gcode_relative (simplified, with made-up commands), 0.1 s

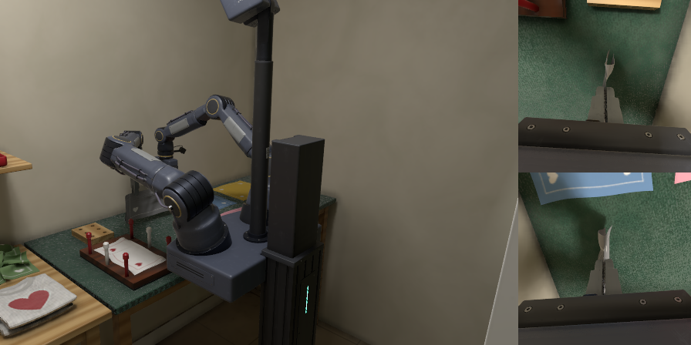R 620 -161 151, 0 0 -100, -100 4 0, 2. L 625 -3 151, 0 0 -100, 100 -3 0, 2. Base. Camera -712 883 680, 59 -76 -27, -78 -62 4

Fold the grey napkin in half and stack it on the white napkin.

T1 G91 G1 X-4.8 Y3.8 Z12.7 A0.0 B0.0 C1.6 S3.5
T2 G91 G1 X-9.7 Y3.6 Z13.4 A0.1 B0.0 C1.9 S0.7
